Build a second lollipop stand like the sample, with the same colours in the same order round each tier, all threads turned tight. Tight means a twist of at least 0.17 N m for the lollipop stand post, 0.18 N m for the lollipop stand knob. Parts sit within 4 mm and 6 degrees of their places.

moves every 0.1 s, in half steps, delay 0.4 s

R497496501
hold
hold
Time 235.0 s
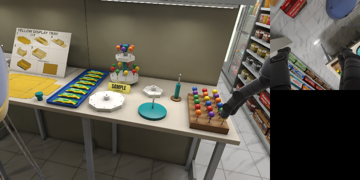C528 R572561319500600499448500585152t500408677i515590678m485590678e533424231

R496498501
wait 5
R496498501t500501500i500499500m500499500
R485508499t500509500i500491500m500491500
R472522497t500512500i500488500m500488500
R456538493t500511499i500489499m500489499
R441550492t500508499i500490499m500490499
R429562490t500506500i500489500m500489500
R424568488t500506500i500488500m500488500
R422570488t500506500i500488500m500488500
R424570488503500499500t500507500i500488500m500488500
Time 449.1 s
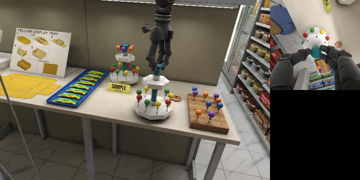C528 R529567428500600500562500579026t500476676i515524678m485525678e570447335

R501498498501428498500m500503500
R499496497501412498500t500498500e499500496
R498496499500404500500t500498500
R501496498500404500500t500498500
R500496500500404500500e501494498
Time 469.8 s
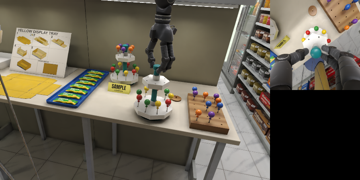C528 R529567429500600500569500428038t500469677i515530678m485530678e570437340

R497496497500446500500
R499496497500476500500
hold
R499498497500500500500
hold
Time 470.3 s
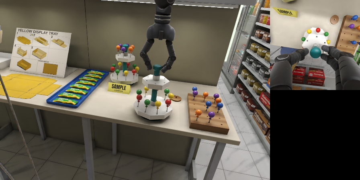C528 R529568428500600500600500500038t500469677i515530678m485530678e570436340

Rt500501500i500499500
R496496499t500505500i500495500m500495500
hold
Rt500505500i500495500
Rt500505500i500495500m500495500
Rt500503499i500497499m500498499
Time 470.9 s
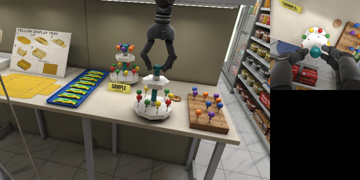C528 R529568428500600500600500505038t500469677i515529678m485529678e570436340

Rt500507497i500494498m500495498
Rt500512496i500491497m500491497
Rt500512496
Rt500512496i500490497m500491498
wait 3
R498498499500518500500
R498500499500546500500
R498500499500572500500e502508494
R500500500500588500500
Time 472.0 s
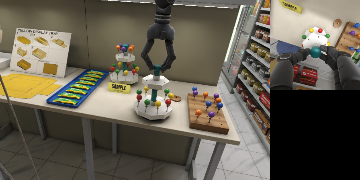C528 R529568428500600500600500505025t500475676i515523678m485524678e570436340

R500498500500594500500
R500498500500596500500e502506494
R500500500500596500500
R500498500500596500500
R500498500500596500500e502506494
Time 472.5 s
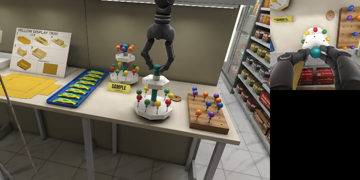C528 R529568428500600500587500451025t500475676i515523678m485524678e570437340

R500500500502596501500
R501498498502598501500
R501498498500596500500e501506498
R501500498500596500500
R501500498500596500500
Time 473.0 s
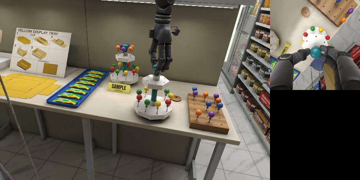C528 R529568429500600500526500403025t500475676i515523678m485524678e570438340

R501498498500596500500e501508492
R501498498500596500500
R501498496500596500500
R499500496500596500500e500504494
R499498497500596500500
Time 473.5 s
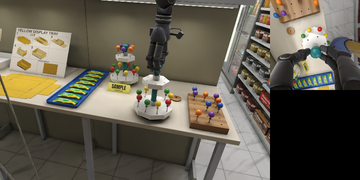C528 R530568429500600500434500425025t500476676i515523678m485524678e570439339

R499498497500596500500
R499500497500596500500e501504496
R497498497500596500500
R497498497500596500500
R497498497500596500500e500508494
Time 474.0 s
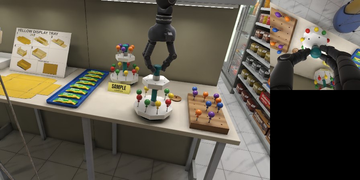C528 R530568428500600500400500495025t500476676i515523678m485524678e570441338

R496498499500596500500
R496498499500596500500
R496500499500596500500e501506496
R496498499500596500500
R498498499499596502500
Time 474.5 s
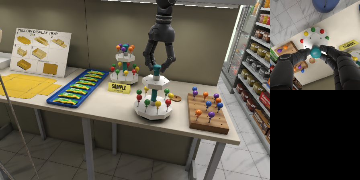C528 R530568428500600500433500574025t500476676i515523678m485524678e570441337

R497500501499594502500m500490497e501508498
R497498501500586500500
R497498501500572500500t500509497i500493498m500493498
R498498499500544500500t500503499i500498499m500498499
Rt500499500i500501500m500501500
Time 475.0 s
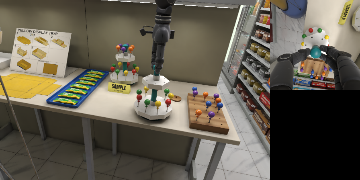C528 R529568428500600500515500599025t500476676i515523678m485524678e570443337

Rt500498500i500503500m500503500
Rt500497500i500504500m500504500
Rt500497500i500505500m500505500
Rt500497500
R496496499
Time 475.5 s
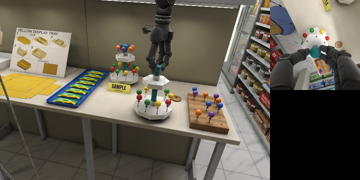C528 R529568428500600500562500578027t500474676i515523678m485524678e570444337

R496496499500496500500
R499496497500470500500t500499500i500501500
R499496497501442498500e501500498
R501496498501420498500
R501496498500410500500e500494500
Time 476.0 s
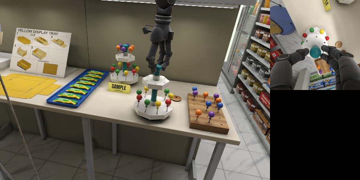C528 R529568428500600500562500578037t500470676i515529678m485529678e570444337

R499498496500406500500
R499498497500404500500e500500494
R499498497500404500500
R500496500501404498500
R500496500501404498500e501494504
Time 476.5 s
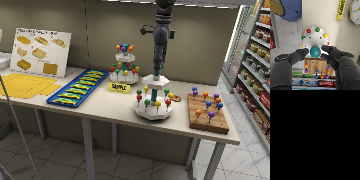C528 R529568428500600500513500599038t500469676i515530678m485530678e570443337

R498498499500404500500
R497498501500404500500e501496504
R498498499501404498500
R500496500501404498500e499498502
R498496499500404500500
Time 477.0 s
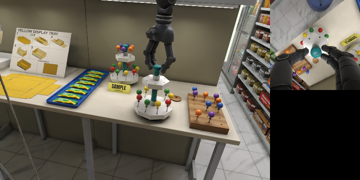C528 R530568428500600500425500566038t500469676i515530678m485530678e570441337

R497496501500404500500e501500498
R497496501501404498500
R497498501501404498500
R496498499500404500500e500494500
R496498499500404500500
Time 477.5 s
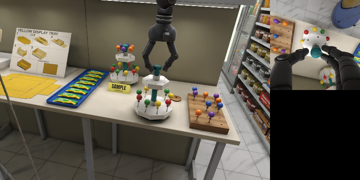C528 R530568428500600500401500483038t500469676i515530678m485530678e570440338

R496496499500404500500
R496496499501404498500e501496498
R494498498503404499500
R494498498500404500500
R497496497500404500500e500496500
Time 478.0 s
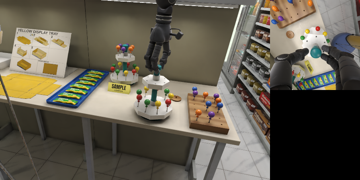C528 R530568429500600500444500417038t500469676i515530678m485530678e570439339

R496498499500404500500
R496496499500404500500e501498503
R495498496501404498500
R497496497503404499500e498496499
R496498494500404500500
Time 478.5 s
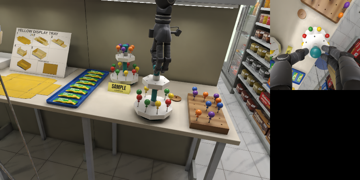C528 R529568429500600500529500404038t500469676i515530678m485530678e570438340

R497496497500410500500
R497498497500418500500e499498496
R497498497500438500500
R499496497500470500500
hold
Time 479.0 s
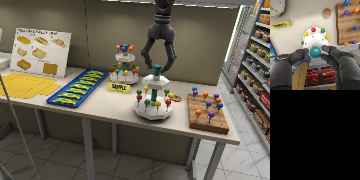C528 R529568428500600500593500462038t500469676i515530678m485530678e570437340

hold
hold
Rt500507500i500493500m500493500
Rt500512500i500488500m500489500
Rt500512500i500488500m500489500
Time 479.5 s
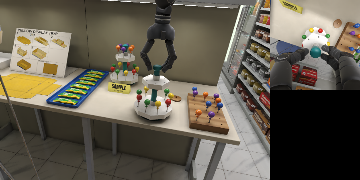C528 R529568428500600500600500506038t500469676i515530678m485530678e570436340

Rt500504498i500498499m500498499
Rt500513494i500491496m500491496
Rt500522490i500484493m500484493
Rt500523490i500483493m500483493
Rt500525489i500481493m500481493
R499498497
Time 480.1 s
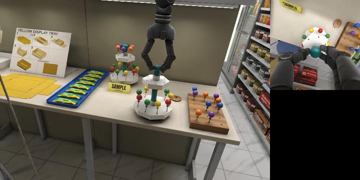C528 R529567428500600500600500505027t500474678i515524679m485524679e570436340

Rt500524490
R499498497500512500500
R498498499500538500500
R498498499500564500500
R500498500500584500500e502508494
R500498500500594500500
R500500500500598500500
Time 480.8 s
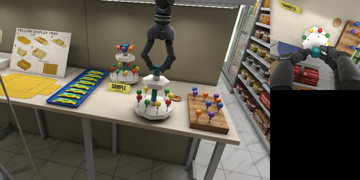C528 R529568428500600500600500498024t500476676i515523678m485523677e570436340

R500498500500598500500e501506498
R502498501500598500500
R502500501500598500500e501508496
R502498501500600500500
R502498501500600500500
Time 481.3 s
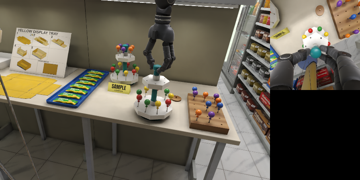C528 R529568429500600500568500426024t500476676i515523678m485523677e570437340

R503498499500598500500e501506492
R503498499500598500500
R503498499500598500500
R503498499500598500500e501504492
R503498497500600500500
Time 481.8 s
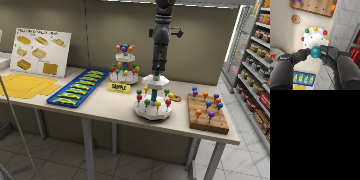C528 R529568429500600500483500401024t500476676i515523678m485523677e570438340

R501498496500600500500
R501500496500598500500e501504498
R501498496500598500500
R501498496500590500500e500508494
R501498496500578500500
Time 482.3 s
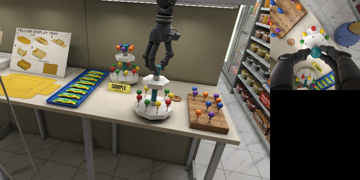C528 R530568428500600500412500453024t500476676i515523678m485524677e570440338

R501498498500558500500
R501498498501538498500
R501498498501528498500
R501498498500528500500
R501498498500532500500e500504500
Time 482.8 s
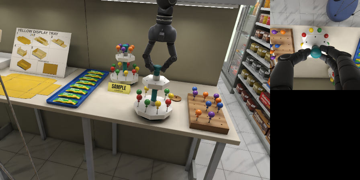C528 R530568428499600500405500531024t500477676i515523678m485524678e570441337

R501498498500532500500
R501498498500532500500
R499498497500534500500
R499498497500534500500e499508496
R501498498501532498500
